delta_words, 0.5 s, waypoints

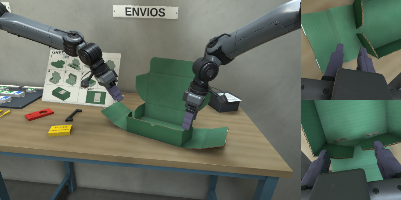R 161 351 647, -14 99 5, 44 1 90, 82. L -132 309 765, 44 89 13, 57 -17 -80, 28. Base. Camera 435, 1 38 92, 100 -3 0

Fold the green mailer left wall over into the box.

R down 10 away 2 tipnear 1 open 2 L left 80 down 30 away 70 tipnear 10 ccw 26 tipright 6 B500500500
